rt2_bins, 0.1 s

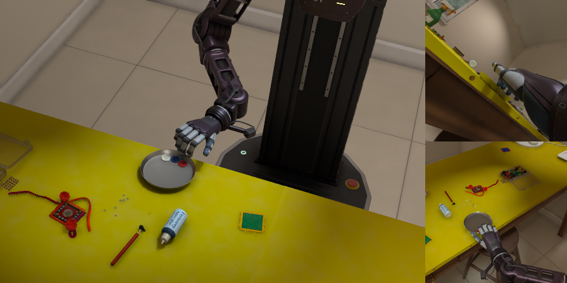R 513 -195 -9, 72 -25 -65, 63 -14 76, 0, tips 54 81 67, 19 67 88, 4 72 93, -11 66 89, -26 58 76. Camera 1629 145 1128, -71 -18 -68, -32 94 8

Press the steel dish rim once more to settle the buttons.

0 128 128 127 128 129 129 255 128 128 128 128 128 128 128 128 128 128 128 128 128 128 128
